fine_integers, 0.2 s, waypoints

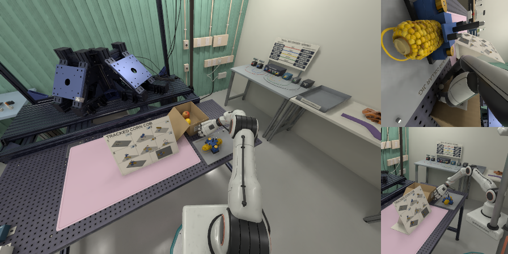R 785 29 21, 56 31 -76, -55 83 -6, 17, tips 21 39 177, 21 93 178, 9 62 106, -14 57 94, -30 55 85. Base. Camera 24 154 848, 71 -2 -71, -3 -100 0
78463,2870,2102,-7292,23383,1827,1742,2118,3880,17678,2129,9345,17825,934,6161,10559,-1401,5717,9377,-3012,5537,8491,0,0,0

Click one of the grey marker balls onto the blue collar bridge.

78460,2878,2197,-7295,23382,1822,1783,2120,3857,17681,2136,9415,17850,925,6150,10552,-1432,5690,9378,-3063,5545,8487,3,5,-1
